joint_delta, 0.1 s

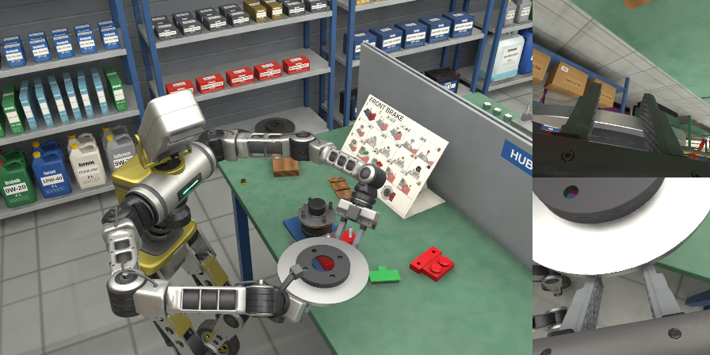R joints 103 47 -103 73 -41 69 -65, 550 -179 178, 8 69 -72, 99 -12 -1, 40. L joints 93 22 -84 50 128 -82 111, 579 61 177, -9 -68 -73, 99 -11 -1, 41. Torso joints 376. Base. Camera 918 -920 1149, -41 70 -58, 88 48 -5

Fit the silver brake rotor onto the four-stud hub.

R506504507510507494504499 L505506508517509506505499 T501 B509500490
